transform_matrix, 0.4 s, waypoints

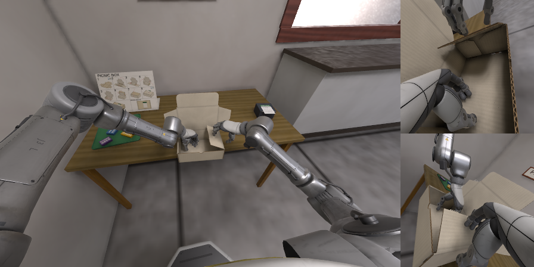R 610 -223 917, 30 16 -94, 64 69 32, 63, tips 12 11 134, 25 90 135, 6 91 135, -11 92 131. L 656 -57 821, -6 8 -99, -57 82 10, 40, tips 14 -23 134, 25 -78 135, 7 -79 135, -12 -79 131. Base. Head -11 44. Camera 132 -17 1445, 70 -13 -70, -19 -98 0
right matrix: -0.706 0.642 0.299 0.610 0.700 0.695 0.164 -0.223 -0.102 0.325 -0.940 0.917; gripper: 0.063; thumb: 0.012 0.011 0.134; index: 0.025 0.090 0.135; middle: 0.006 0.091 0.135; ring: -0.011 0.092 0.131
left matrix: -0.823 -0.565 -0.058 0.656 -0.568 0.819 0.084 -0.057 0.000 0.102 -0.995 0.821; gripper: 0.040; thumb: 0.014 -0.023 0.134; index: 0.025 -0.078 0.135; middle: 0.007 -0.079 0.135; ring: -0.012 -0.079 0.131
base: 0.000 0.000 0.000
head: -0.187 0.773

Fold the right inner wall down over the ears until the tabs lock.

right matrix: -0.831 0.450 0.327 0.638 0.492 0.869 0.055 -0.215 -0.259 0.206 -0.943 0.890; gripper: 0.065; index: 0.025 0.092 0.135; middle: 0.007 0.091 0.135
left matrix: -0.825 -0.560 -0.076 0.651 -0.565 0.817 0.115 -0.053 -0.003 0.138 -0.990 0.806; gripper: 0.043; index: 0.027 -0.084 0.137; middle: 0.007 -0.079 0.136; ring: -0.011 -0.078 0.131
